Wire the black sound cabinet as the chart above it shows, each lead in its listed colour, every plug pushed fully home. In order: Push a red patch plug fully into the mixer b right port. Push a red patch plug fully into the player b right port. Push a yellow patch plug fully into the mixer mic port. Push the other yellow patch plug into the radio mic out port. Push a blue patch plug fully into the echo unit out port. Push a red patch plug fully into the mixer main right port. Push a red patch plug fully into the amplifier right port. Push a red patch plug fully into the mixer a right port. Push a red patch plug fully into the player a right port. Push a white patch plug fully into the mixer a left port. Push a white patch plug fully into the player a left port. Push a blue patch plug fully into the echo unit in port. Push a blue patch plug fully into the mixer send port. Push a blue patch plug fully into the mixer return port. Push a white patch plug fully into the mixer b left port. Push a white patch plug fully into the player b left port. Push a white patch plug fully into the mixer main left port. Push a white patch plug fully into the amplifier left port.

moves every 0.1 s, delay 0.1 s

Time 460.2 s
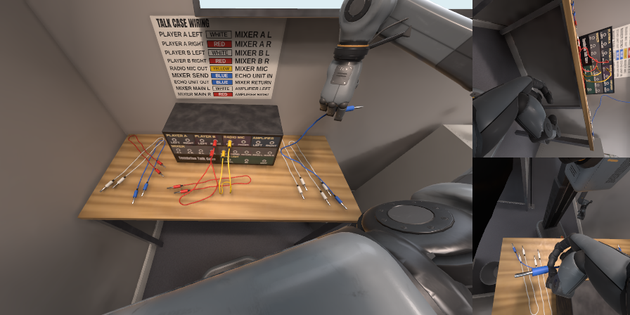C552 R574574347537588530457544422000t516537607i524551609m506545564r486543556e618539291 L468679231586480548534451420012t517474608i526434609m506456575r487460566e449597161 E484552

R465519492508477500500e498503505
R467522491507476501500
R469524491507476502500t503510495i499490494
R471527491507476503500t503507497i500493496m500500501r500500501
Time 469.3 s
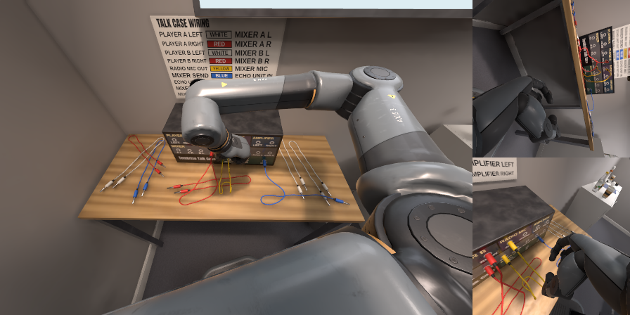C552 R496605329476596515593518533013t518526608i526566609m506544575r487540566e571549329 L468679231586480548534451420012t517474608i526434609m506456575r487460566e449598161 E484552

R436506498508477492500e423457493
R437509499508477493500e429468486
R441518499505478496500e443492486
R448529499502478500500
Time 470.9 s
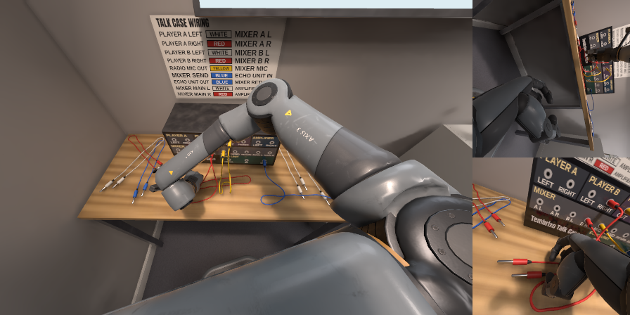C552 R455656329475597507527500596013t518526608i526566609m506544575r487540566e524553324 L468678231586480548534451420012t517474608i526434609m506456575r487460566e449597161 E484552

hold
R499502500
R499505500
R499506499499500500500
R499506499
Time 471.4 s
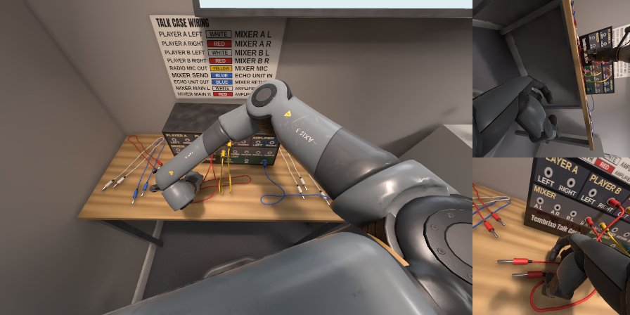C552 R455657329475597507528500596013t518526608i526566609m506544575r487540566e523554324 L468678231586480548534451420012t517474608i526434609m506456575r487460566e449597161 E484552

R499505499
R499505500
R499506500
R499506499
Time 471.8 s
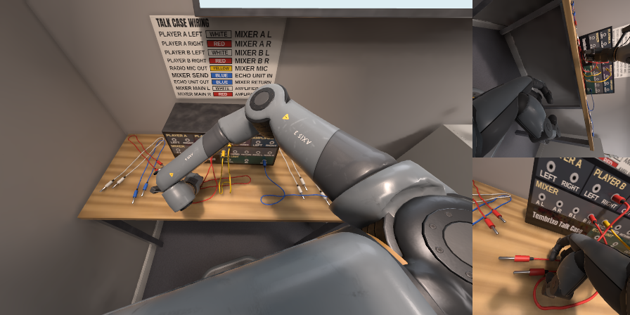C552 R454659329475597506528501596013t518526608i526566609m506544575r487540566e523556324 L468678231586480548534451420012t517474608i526434609m506456575r487460566e449597161 E484552

R499506499
R500505500499501500500r500500501
R500506500
R500506500
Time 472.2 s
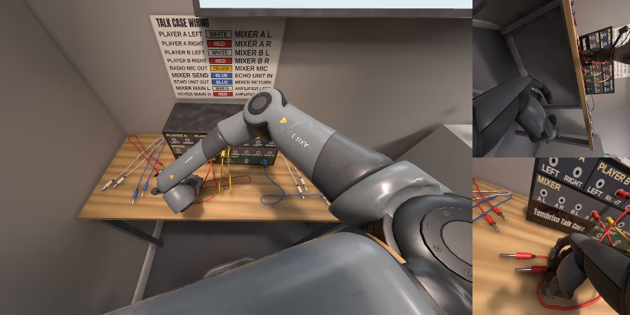C552 R454662329475597505528502596012t518526608i526566609m506544575r487540567e522558323 L468678231586480548534451420012t517474608i526434609m506456575r487460566e449597161 E484552

R500506500
R500505501
R500500500
Rt499500501
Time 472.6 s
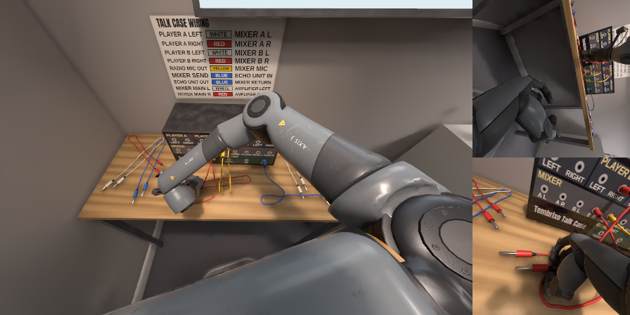C552 R454664329475597505528502596012t518526607i526566609m506544575r487540567e522559323 L468679231586480548534451420012t517474608i526434609m506456575r487460566e449597161 E484552

Rr500500499
hold
hold
hold
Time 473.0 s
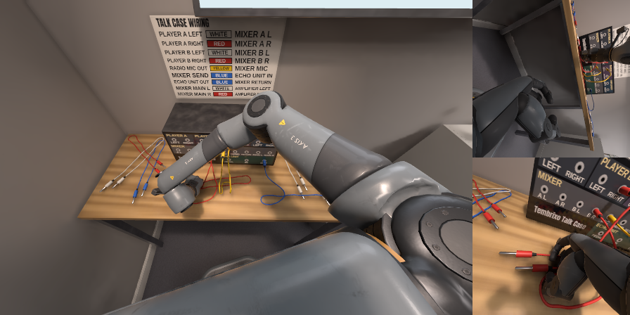C552 R454663328475597505528502596012t517526607i526566609m506544575r487540567e522559323 L468678231586480548534451420012t517474608i526434609m506456575r487460566e449597161 E484552

hold
hold
R500502501
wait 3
R501502501
R501503501
hold
R500502501
Rr500500501
hold
hold
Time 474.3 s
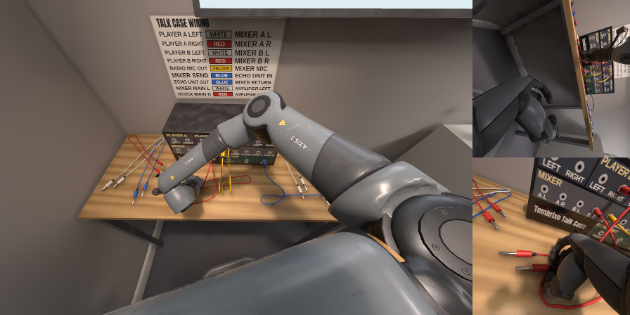C552 R454664329475597505528502596012t517526607i526566609m506544575r487540567e522559323 L468678231586480548534451420012t517474608i526434609m506456575r487460566e449597161 E484552

Rt500504501i500495500
Rt500505501r500500499
R501501501t500501501i499495500
Rt500498500i500495500
Ri500495500
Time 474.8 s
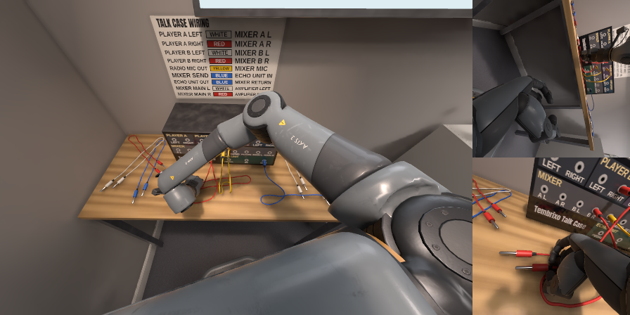C552 R454663328475597505528502596007t518529608i525561609m506544575r487540567e522559323 L468678231586480548534451420012t517474608i526434609m506456575r487460566e449597161 E484552

R500501501i500495500
R500500500i500495500
Ri500495500
Ri500495500
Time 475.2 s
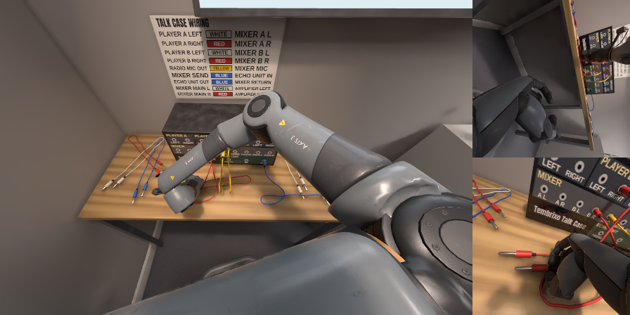C552 R454664329475597505528502596006t518527607i525554609m506544575r487540566e522559323 L468678231586480548534451420012t517474608i526434609m506456575r487460566e449597161 E484552

Ri500495500
Ri500495499
Ri500499499
Rt500505499i500496497m500500498r500500499
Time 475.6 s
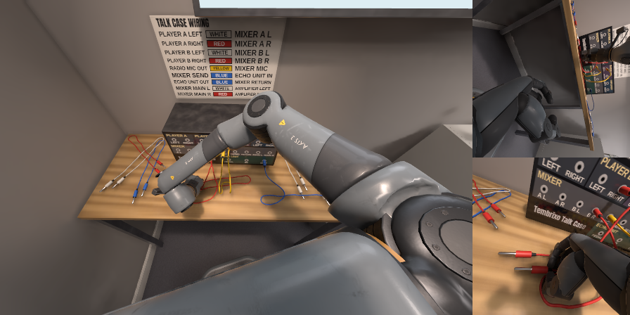C552 R454663329475597505528502596003t517527607i524549609m506544575r487540566e522559323 L468678231586480548534451420012t517474608i526434609m506456575r487460566e449597161 E484552

Rt501509498i500493495m500500497r500500497
R500501500t501512496i499490493
Rt501511496i499491494m500500497r500500497
Rt501512496i499490493m500500497r500500497
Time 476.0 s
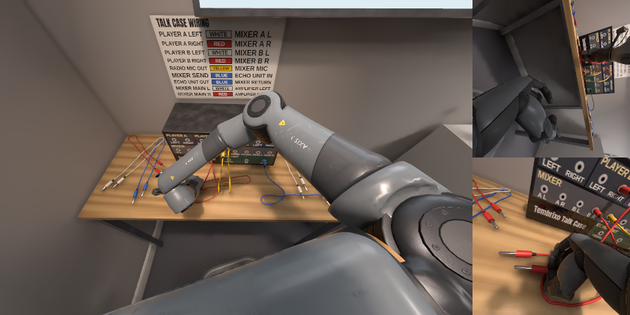C552 R454664328475597505528502596000t517531607i524547607m506544573r487540564e522559323 L468678231586480548534451420012t517474608i526434609m506456575r487460566e449597161 E484552

Ri499489493m500500497
Rt502512496m500500497r500500497
Rm500500497r500500497
hold
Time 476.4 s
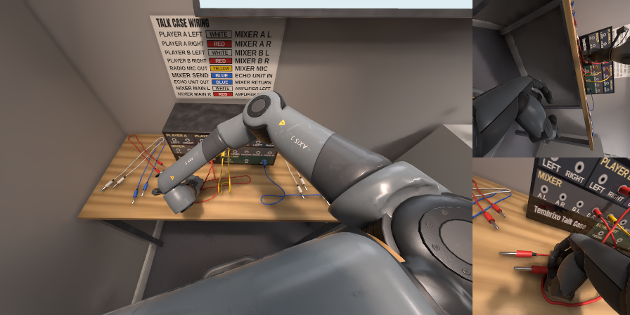C552 R454663329475597505528502596000t517532607i524547608m506544569r487540560e522559323 L468678231586480548534451420012t517474608i526434609m506456575r487460566e449597161 E484552

Rt502513495m500500497r500501498
hold
R500497500
R500491501m500501498r500501499
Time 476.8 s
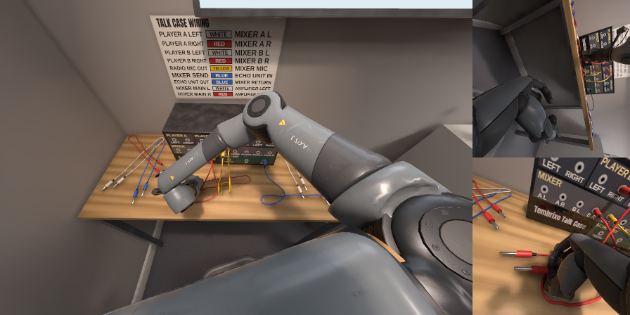C552 R454663328475597505528502596000t516532607i524547608m506544566r487541558e522559323 L468678231586480548534451420012t517474608i526434609m506456575r487460566e449597161 E484552

R500484500
R501480497500501500500t502510496i499491493r500501499
R500479494500502500500t502507498i499493495
R498481491500503500500t502504499i500496497m500499502r500500502
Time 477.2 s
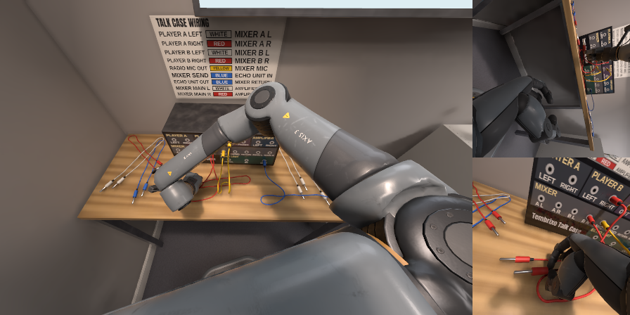C552 R454656328475597506529502596000t516533607i524547609m506545564r487542557e523555324 L468678231586480548534451420012t517474608i526434609m506456575r487460566e449597161 E484552

R498485491500504500500m500499504r500499503
hold
Rm500500503r500499503
R501500500
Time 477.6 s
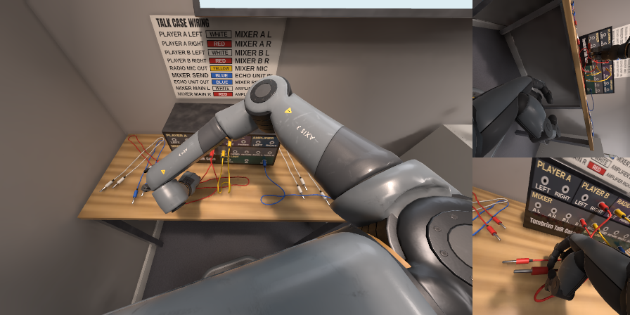C552 R454651325475597507533502594000t516533608i524548609m506544568r487541560e522552324 L468678231586480548534451420012t517474608i526434609m506456575r487460566e449597161 E484552

hold
R500499496500501500500
R498497485500503500500
R497494474500506500500m500499501r500500501
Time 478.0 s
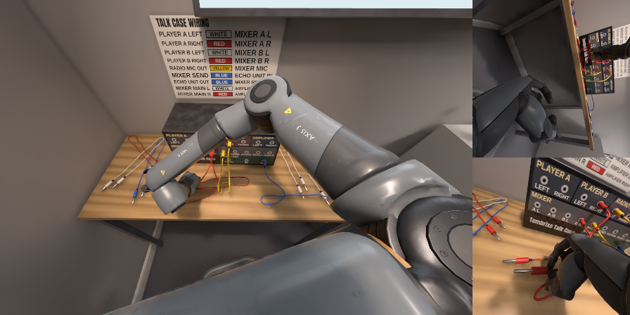C552 R454651324476597507534502594000t516533608i524548609m506544569r487541562e522552323 L468678231586481548534451420012t517474608i526434609m506456575r487460566e449597161 E484552

R496491464500510500500
R499490456500514500500
R506490454500516500500
R515491455500516500500
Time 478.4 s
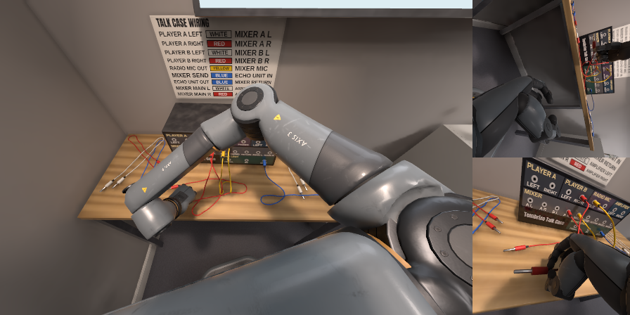C552 R453647308477597511549502587000t516533608i524548609m506543570r487541562e515554320 L468678231586480548534451420012t517474608i526434609m506456575r487460566e449597161 E484552

R524492459500516500500
R532493464500516500500
R538492471500516500500
R542491478500517500500e505497504
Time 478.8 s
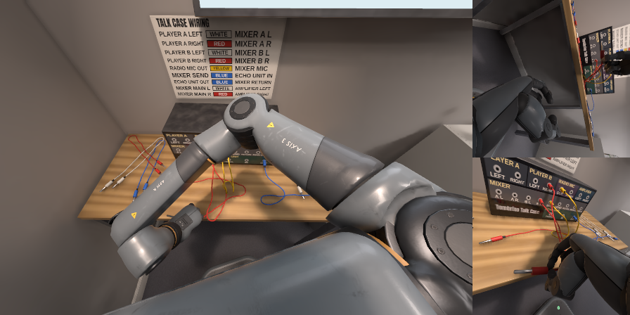C552 R465643291480597516569502573000t516533608i524548609m506543570r487541562e512557317 L468678231586480548534451420012t517474608i526434609m506456575r487460566e449597161 E484552

R545490485500517499500e505485505
R547488491500517499500e511483509
R548487496499517500500e520489512
R547487501499517500500e522483513
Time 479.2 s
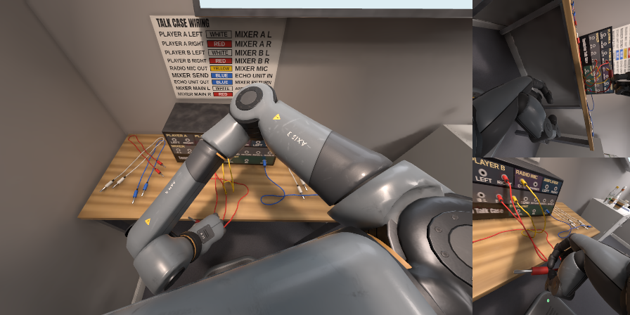C552 R485638285484596521584502554000t516533608i524548609m506543570r487541562e515553320 L468678231586480548534451420012t517474608i526434609m506456575r487460566e449597161 E484552

R548486505499517500500e521467510
R547486509498517501500e531467512
R546485514497518504500e552474517
R545486520496519507500e569477516
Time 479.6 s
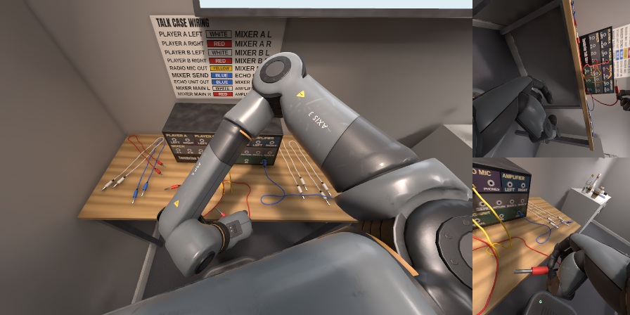C552 R507631289487597523596506528000t516533608i524548609m506543570r487541562e533540327 L468678231586480548534451420012t517474608i526434609m506456575r487460566e449597161 E484552

R544487525495519508500
R540487529496518509500
R536487532497517509500
R533488534498517509500
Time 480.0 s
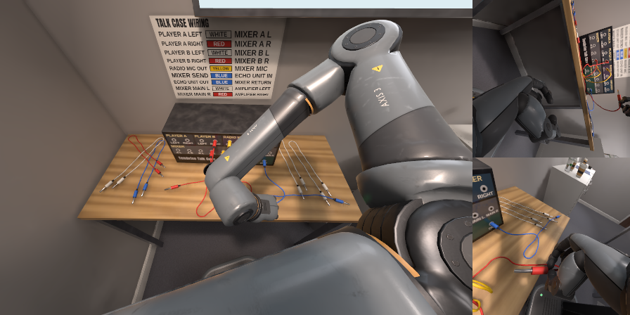C552 R524626301480596521598521500000t516533608i524548609m506543570r487541562e569530326 L468679231586480548534451420012t517474608i526434609m506456575r487460566e449597161 E484552

R531490537499518509500
R529493540499518509500
R527498541500517509500
R522506540501517509500
